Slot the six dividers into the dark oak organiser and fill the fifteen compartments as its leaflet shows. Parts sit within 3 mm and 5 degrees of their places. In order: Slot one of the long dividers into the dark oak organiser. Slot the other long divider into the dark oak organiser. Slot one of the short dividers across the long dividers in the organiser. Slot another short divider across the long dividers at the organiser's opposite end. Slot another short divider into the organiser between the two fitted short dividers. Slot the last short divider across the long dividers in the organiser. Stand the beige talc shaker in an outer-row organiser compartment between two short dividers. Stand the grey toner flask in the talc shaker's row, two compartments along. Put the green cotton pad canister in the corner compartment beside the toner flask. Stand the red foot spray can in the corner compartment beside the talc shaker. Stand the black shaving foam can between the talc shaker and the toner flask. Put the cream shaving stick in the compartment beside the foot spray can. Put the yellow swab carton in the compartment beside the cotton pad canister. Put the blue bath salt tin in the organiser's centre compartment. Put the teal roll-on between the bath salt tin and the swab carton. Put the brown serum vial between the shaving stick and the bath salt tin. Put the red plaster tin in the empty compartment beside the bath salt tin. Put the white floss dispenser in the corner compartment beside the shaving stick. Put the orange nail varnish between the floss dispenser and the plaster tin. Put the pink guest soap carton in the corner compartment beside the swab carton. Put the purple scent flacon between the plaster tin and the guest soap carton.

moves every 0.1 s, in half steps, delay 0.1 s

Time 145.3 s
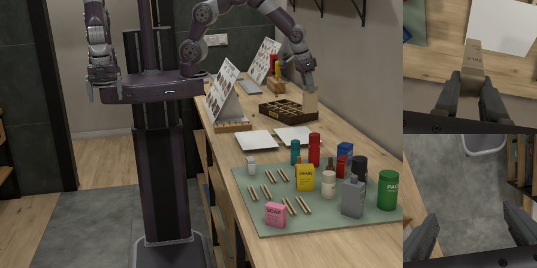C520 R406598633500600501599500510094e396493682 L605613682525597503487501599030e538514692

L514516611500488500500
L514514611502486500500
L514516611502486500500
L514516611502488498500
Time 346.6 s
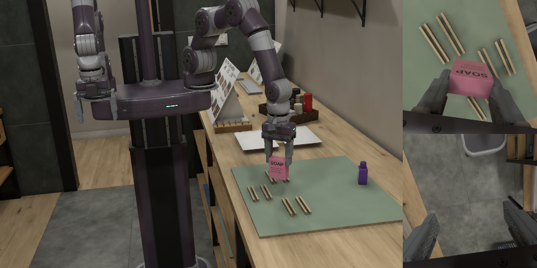C520 R412598572500600501599500510094e402493621 L553638566500600498416501555055e530521597

L515508570
L508520545
L502516522
hold
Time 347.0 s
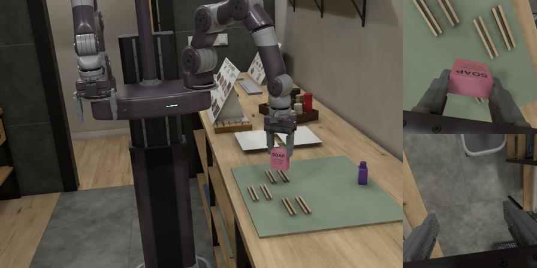C520 R412598572500600501599500510094e402493622 L556640579500600499416501555055e534521601

hold
hold
hold
B494500500
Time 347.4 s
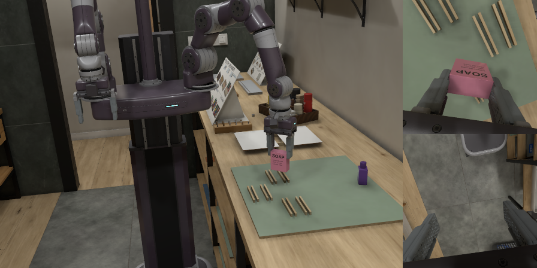C520 R412598572500600501599500510094e402493622 L556641579500600499416501555055e534521601

L498498502 B485500500
B473500500
B463501500
B453501500
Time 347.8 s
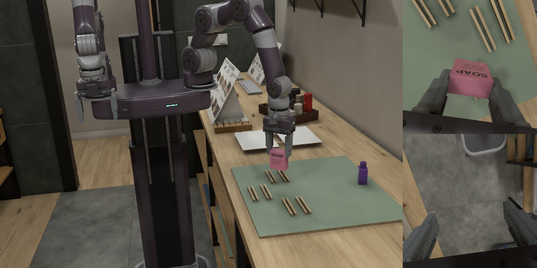C520 R411599579500600501599500510094e401493633 L556641586500600500416500555055e533521612

B445501500
B440500501
B435501501
B432501500
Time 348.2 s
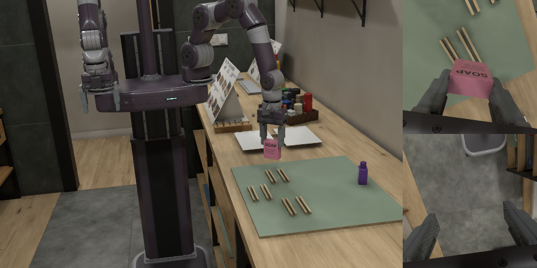C520 R409598604500600501599500510094e398493657 L554641611500600499416501555055e531521637

B431501500
B433500500
B437501500
B443501500
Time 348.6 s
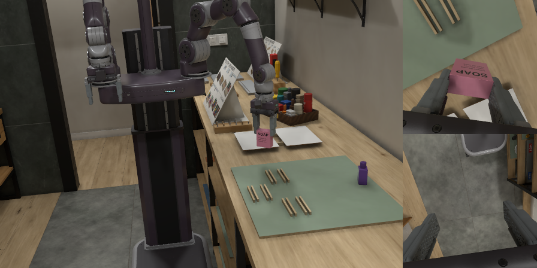C520 R406598633500600501599500510094e396493685 L551640640500600499416501555055e528521665

B450501501
B459500501
B468500500
B478500500
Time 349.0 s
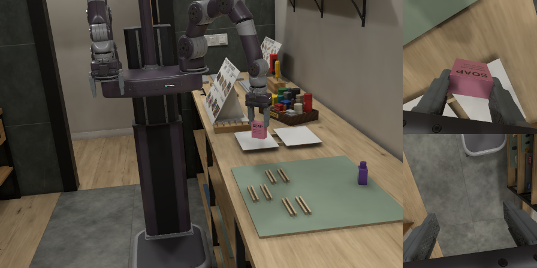C520 R404598653500600501599500511094e394493703 L549640660500600499416501555055e526521683

B490500500
hold
hold
hold
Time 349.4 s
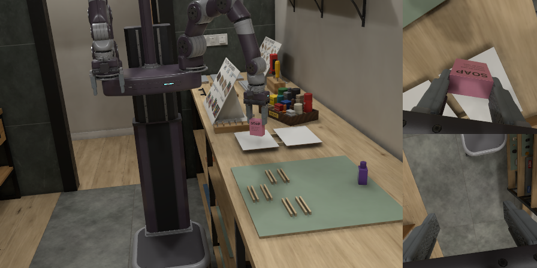C520 R404598657500600501599500511094e394493705 L549641664500600499416501555055e526522686

hold
hold
hold
hold
